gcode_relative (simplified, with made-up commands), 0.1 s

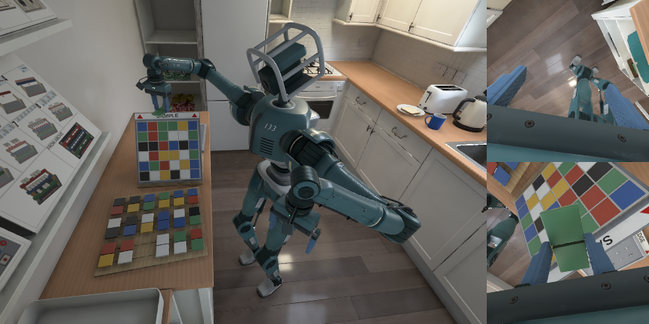R 409 -402 364, 0 -1 -100, 64 -77 0, 46. L 271 401 295, 0 0 -100, 34 -94 0, 110. Base. Camera 605 672 876, -41 -67 -62, -87 49 4

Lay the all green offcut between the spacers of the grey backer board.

T1 G91 G1 X0.9 Y-20.5 Z3.1 A0.1 B0.0 C-1.9 S36.2
